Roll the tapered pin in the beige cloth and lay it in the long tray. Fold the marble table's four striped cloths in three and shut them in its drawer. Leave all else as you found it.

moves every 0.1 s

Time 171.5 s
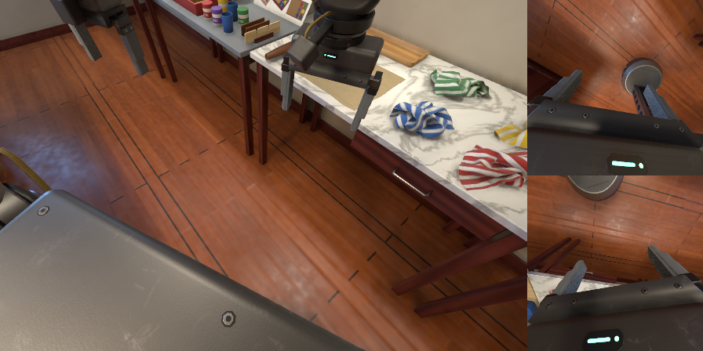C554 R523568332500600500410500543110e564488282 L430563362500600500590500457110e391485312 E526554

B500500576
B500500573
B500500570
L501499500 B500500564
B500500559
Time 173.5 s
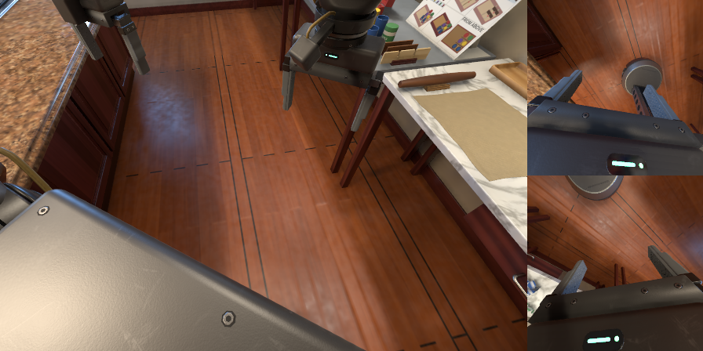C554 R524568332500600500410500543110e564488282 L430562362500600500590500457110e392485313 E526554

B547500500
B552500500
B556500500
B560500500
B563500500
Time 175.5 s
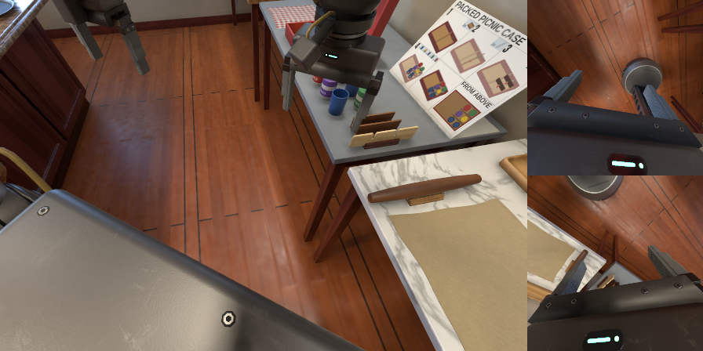C554 R524568332500600500410500543110e564488282 L430563362500600500590500457110e392485313 E526554

B551500500
B546500500
B540500500
B535500500
B530500500
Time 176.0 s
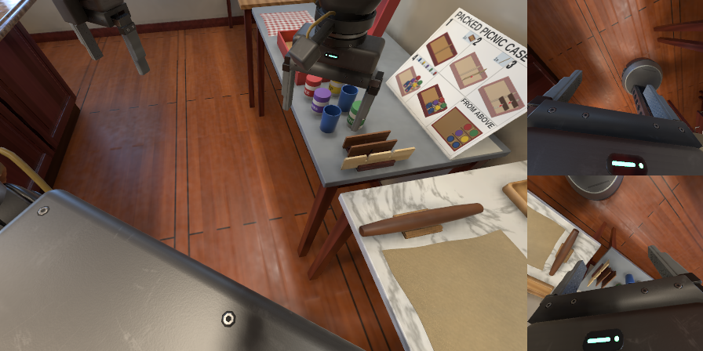C554 R524568332500600500410500543110e564488283 L430563362500600500590500457110e392485314 E526554

B524500500
B518500500
B511500500
B506500499
B501500496
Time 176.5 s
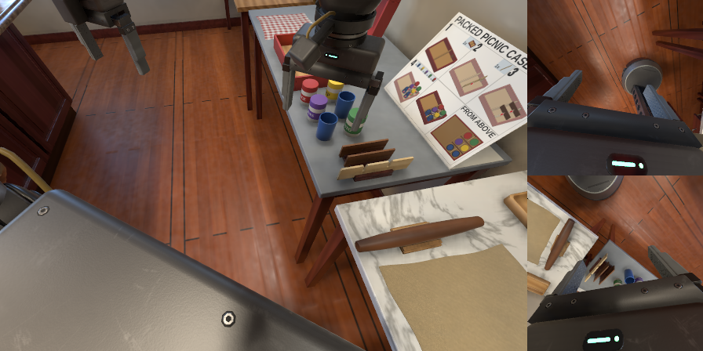C554 R524568332500600500410500543110e564488281 L430563362500600500590500457110e391485312 E526554

B500500488
B500500477
R502500500 L502500501 B500500466
B499500457
L503500500 B500500448
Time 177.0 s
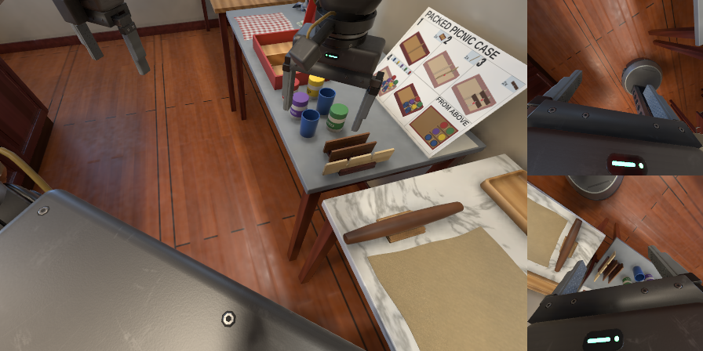C554 R524568332500600500410500543110e564488281 L430563362500600500590499457110e392485313 E526554

L502499499 B500500440
R501500499 B500500433
B500500428
R502500500 B500500424
B500500421
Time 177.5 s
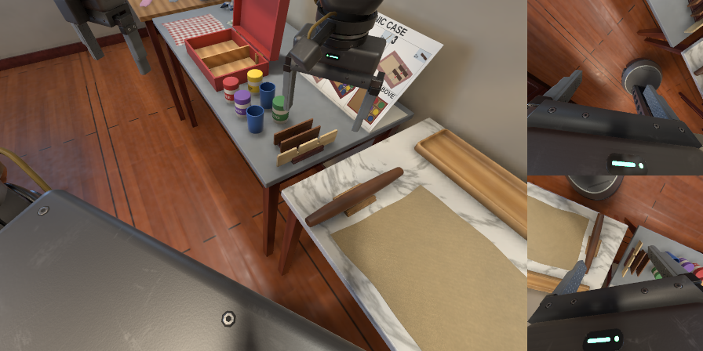C554 R524568332500600500410500543110e564488281 L431563362500600500590500457110e392485313 E526554

L501499499 B500500420
B500500419
B500500421
B500500422
B500500426
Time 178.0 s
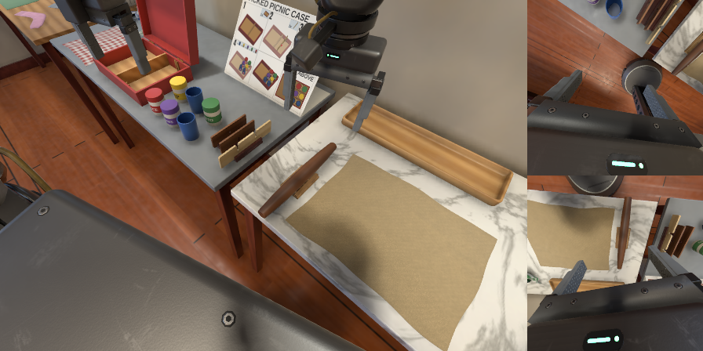C554 R524568332500600500410500543110e564488281 L431563362500600500590500457110e392485313 E526554

B500500431
B500500438
B500500446
B500500453
R499500500 L499500499 B500500464
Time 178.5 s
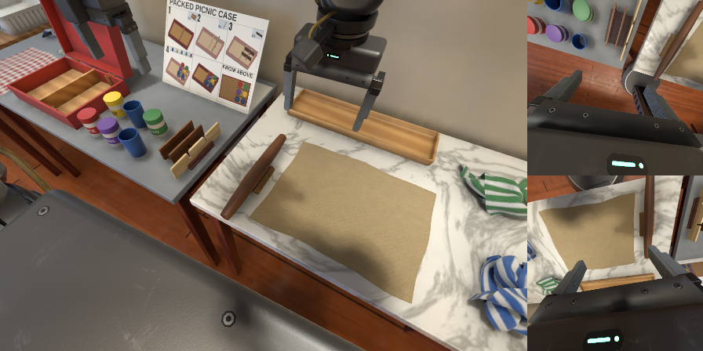C554 R524568332500600500410500543110e564488282 L431562362500600500590500457110e392485313 E526554

L498500499 B500500474
B500500484
R498499500 L498500499
hold
R499500499
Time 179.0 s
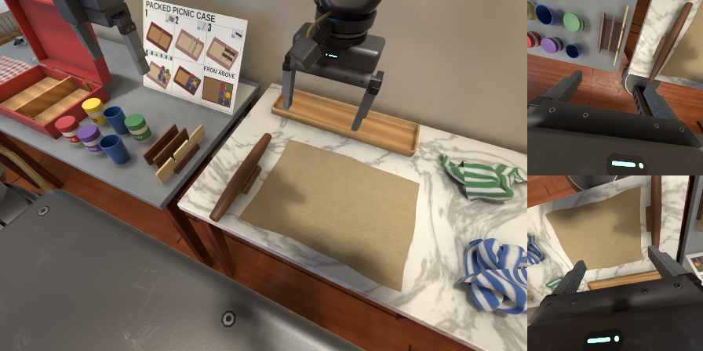C554 R524568332500600500410500543110e564488282 L430563362500600500590500457110e392485313 E526554

hold
hold
hold
E490500
E465500
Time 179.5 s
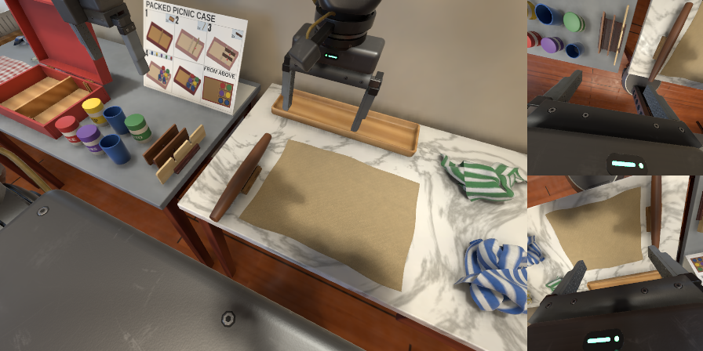C554 R524568332500600500410500543110e564488282 L430563362500600500590500457110e391485313 E526554

E434500
E413500
E412500
E434500
hold
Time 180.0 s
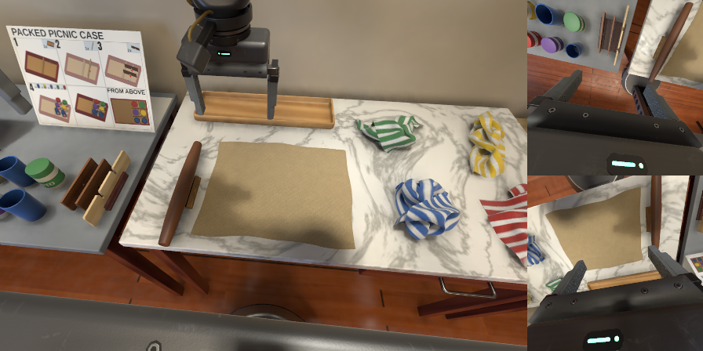C554 R487568334500600500400500509110e543488301 L389563329500600500600500491110e370485270 E505554

hold
hold
hold
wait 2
R501500500
R504501499500502500500
